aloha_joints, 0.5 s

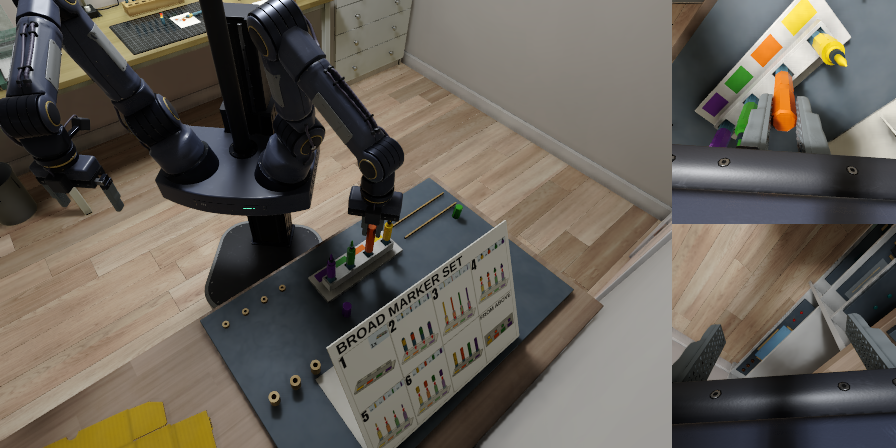R joints -29 8 -16 101 -18 77 18, 389 -201 1077, 0 0 -100, 0 100 0, 110. L joints -47 28 -95 108 16 60 -57, 336 409 990, 0 1 -100, 10 99 1, 20. Torso joints 498. Base. Camera 905 366 1726, -62 -4 -78, -9 100 2
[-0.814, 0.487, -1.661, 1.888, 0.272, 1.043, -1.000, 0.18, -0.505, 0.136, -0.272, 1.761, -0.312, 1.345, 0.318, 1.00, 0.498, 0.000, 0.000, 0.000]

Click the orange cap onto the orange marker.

[-0.822, 0.484, -1.664, 1.889, 0.266, 1.043, -0.992, 0.00, -0.505, 0.135, -0.272, 1.758, -0.312, 1.350, 0.318, 1.00, 0.497, 0.000, 0.000, 0.000]
